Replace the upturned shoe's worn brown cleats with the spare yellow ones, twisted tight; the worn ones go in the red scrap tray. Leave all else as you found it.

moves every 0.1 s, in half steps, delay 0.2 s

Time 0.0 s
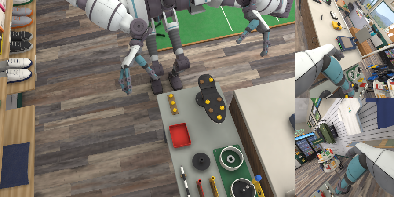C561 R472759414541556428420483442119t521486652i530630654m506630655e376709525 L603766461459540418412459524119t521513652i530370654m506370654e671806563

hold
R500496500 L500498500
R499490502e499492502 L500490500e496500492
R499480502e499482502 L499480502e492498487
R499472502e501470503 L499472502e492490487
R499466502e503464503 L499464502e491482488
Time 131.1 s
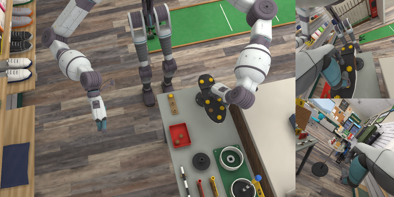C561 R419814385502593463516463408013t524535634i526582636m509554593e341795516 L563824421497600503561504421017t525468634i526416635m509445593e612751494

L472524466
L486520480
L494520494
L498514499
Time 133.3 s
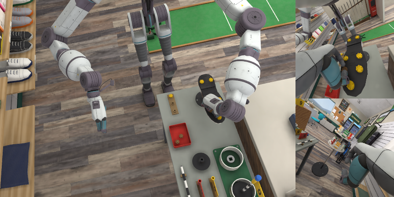C561 R419814385502593463516463408013t524535634i526582636m509554593e341795516 L555830411498600503563504423007t523463634i527425636m509446587e603754487

L501504498500418500500
L499504497499408502500t508470483m500500496
L501504496499404504500e578510585
L501504496499402504500
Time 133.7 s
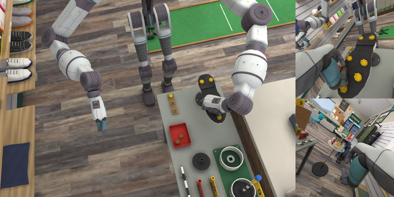C561 R419814385502593463516463408013t524535634i526582636m509554593e341795516 L555830411498600502594503467006t519463634i528426636m509446582e615757499

L503504499499404504500t509470483m500499498
L502504501497414503500e557480572
L500504500497428503500e545448546
L500504500499438504500e535428526
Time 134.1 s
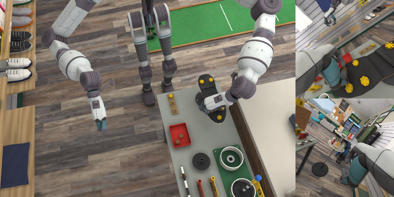C561 R419814385502593463516463408013t524535634i526582636m509554593e341795516 L555830410498600499594502535007t521463634i528426636m509445579e629754515

L502504501499444504500
L501504503499448502500
L501504503499450502500e512474513
L499504504499450502500
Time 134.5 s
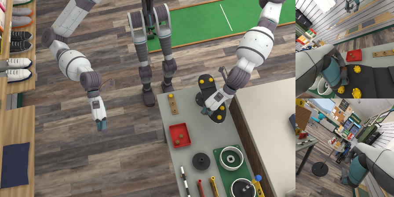C561 R419814385502593463516463408013t524535634i526582636m509554593e341795516 L556830409498600498571503571007t522463634i527426636m509445579e634743519

L499506504497450501500
L499506504498448499500
L499506504500446500500
L499506504500442500500
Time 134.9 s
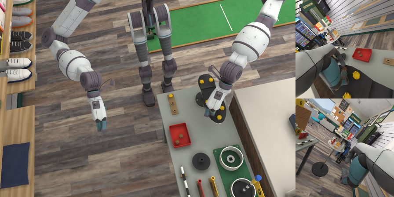C561 R419814385502593463516463408013t524535634i526582636m509554593e341795516 L556829409499600497540504592007t522463634i527426636m509445579e635742521

L499506504500432500500e486542493
L499506504498420499500
L499506504498410499500e463546461
L497506503500406500500
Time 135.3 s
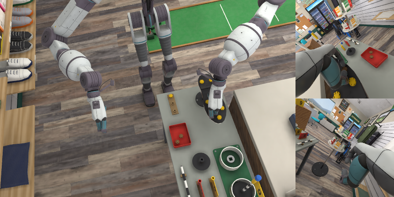C561 R419814385502593463516463408013t524535634i526582636m509554593e341795516 L556829410500600496490503599007t523463634i527426636m509445579e633751520

L497506503501404498500e439544433
L497506503501406496500
L497506503501418496500e433538438
L496506501501432496500
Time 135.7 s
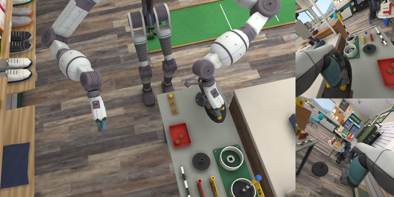C561 R419814385502593463516463408013t524535634i526582636m509554593e341795516 L557829410502600497428503570007t524463634i527426636m509445579e621760508

L496506501501460498500
L496506501501486498500
hold
hold
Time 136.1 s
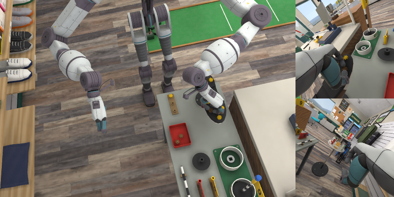C561 R419814385502593463516463408013t524535634i526582636m509554593e341795516 L557829410503600498410504543007t523463634i527426636m509445579e614765502

Lt505475487i504524485
Lt502490496i501510495
Lt500501500i499500500
Li500499500
Lt500502500
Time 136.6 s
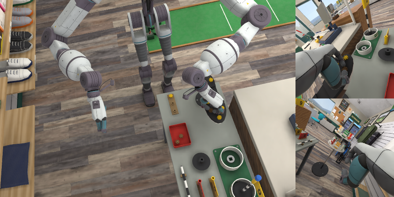C561 R419814385502593463516463408013t524535634i526582636m509554593e341795516 L556829410504600498410504543007t524463634i527425636m509445579e614765502

Li500499500
Lt500503500i500498500
L500502500t500505500i499492499m500501503
Lt501503500m500500507
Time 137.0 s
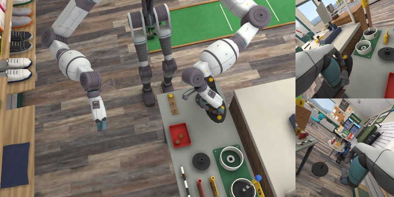C561 R419814385502593463516463408013t524535634i526582636m509554593e341795516 L556830410504600498410504543010t523464634i527423637m509445579e613765501

Lt501500500i499496499m500500507
L500500500500502500500t501498500i500501500m500500508
L500496500500522500500i500502500m500500507
L500494500500546500500e539470527
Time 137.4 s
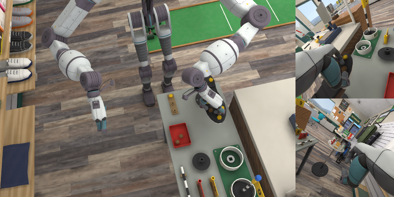C561 R419814385502593463516463408013t524535634i526582636m509554593e341795516 L556830410504600498410504544016t524467634i526416636m509445586e613765502

L502494501500574500500m500500503
L503498499500596500500e573456569
L502500501499606502500
L502500501499608504500e565452572
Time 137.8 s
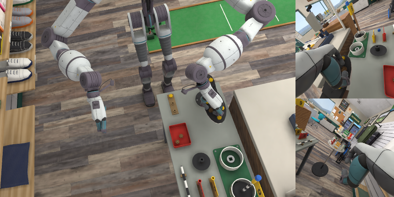C561 R419814385502593463516463408013t524535634i526582636m509554593e341795516 L556829410504600497435504576013t525466634i526418636m509446592e624757510

L500498500499596504500
L500498500499582504500
L497500501501574504500
L501498498501564504500e511450504
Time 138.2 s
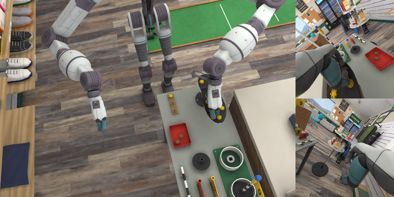C561 R419814385502593463516463408013t524535634i526582636m509554593e341795516 L556829410502600496504503600013t525466634i526418636m509446593e634748521

L503498499501552504500e505444491
L501498498499548504500
L500504500501546503500
L501498498501546503500
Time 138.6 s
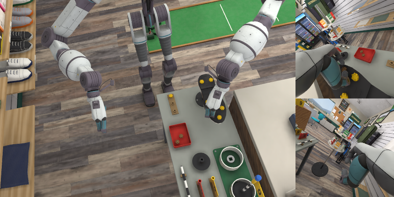C561 R419814385502593463516463408013t524535634i526582636m509554593e341795516 L556829410499600496547503588013t525466634i526418636m509446593e635739520

L501498498501546503500
L501500498500548500500e489544494
L501500498500548500500e484564496
L500502500502550501500e479568493
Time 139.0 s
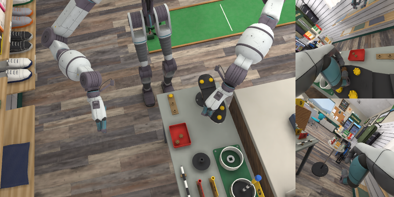C561 R419814385502593463516463408013t524535634i526582636m509554593e341795516 L555829410498600497574504567013t525466634i526418636m509446593e634741518

L500498500502560501500e466572477
L497504501502576501500
L498502499502588501500
L498500499503598499500
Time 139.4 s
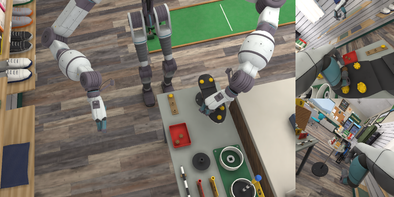C561 R419814385502593463516463408013t524535634i526582636m509554593e341795516 L555829410496600498595504530013t525466634i526418636m509446593e627755513

L498502499503596497500e424498411
L496502499501578496500
L498502499501554496500
L499502502503534497500
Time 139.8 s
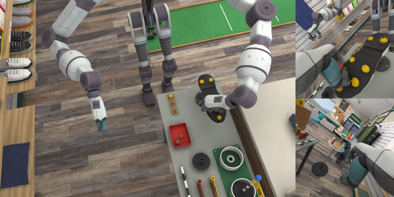C561 R419814385502593463516463408013t524535634i526582636m509554593e341795516 L555829410495600500593505462013t525466634i526418636m509446593e613757497

L502500501503520497500
hold
L500502500501502498500
L500502500
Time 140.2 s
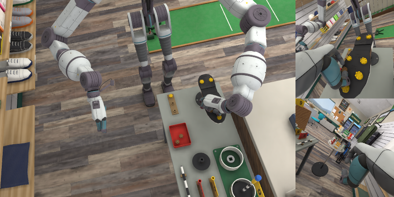C561 R419814385502593463516463408013t524535634i526582636m509554593e341795516 L555829411496600502581505442013t525466634i526418636m509446593e609756493

hold
Lt499499499
Li500502500
Lt499496500i500505500
Lt500496500i500505500
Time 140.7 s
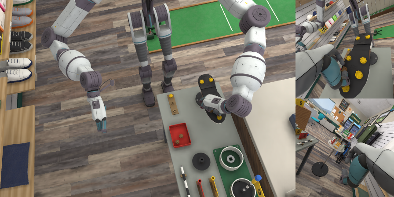C561 R419814385502593463516463408013t524535634i526582636m509554593e341795516 L555830411497600502581504442012t524465633i526419636m509446593e609756493

Li501505500
Lt500502500i501505500
Li501505500
Lt500500499i500501499
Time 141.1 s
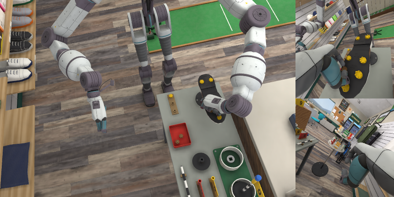C561 R419814385502593463516463408013t524535634i526582636m509554593e341795516 L555830410497600502581504442008t524463633i527425636m509446593e609756493

Lt500495498i500503497m500500498
Lt501492497i501506496m500501496
Lt501492497i501507496
Lt501491497i501509496m500500496
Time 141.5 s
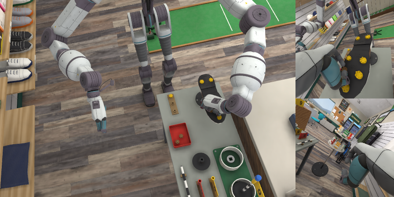C561 R419814385502593463516463408013t524535634i526582636m509554593e341795516 L555830411497600502581504442007t524463633i527425635m509446591e609756493

L500500500500484500500i502509496m500500496e513496511
L500500500500460500500m500500496
L501500498500436500500m500500496
L503500499499418502500e565504572
